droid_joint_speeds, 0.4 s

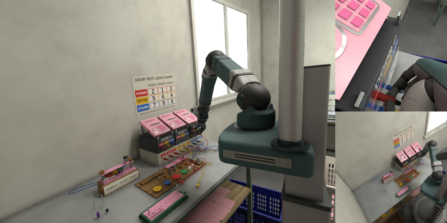R joints 44 53 97 4 76, 528 -395 106, 57 27 -78, -21 -87 -45, 0, tips 17 36 106, 19 56 108, 6 46 62. Torso joints 721. Camera -76 733 527, 58 -79 -18, -81 -57 -10

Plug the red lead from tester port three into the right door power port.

[0.01, -0.02, 0.04, -0.03, -0.03, 0.99, -0.012, -0.054, 0.029, -0.012, 0.053, 0.035, 0.000, 0.000, 0.000, 0.000]
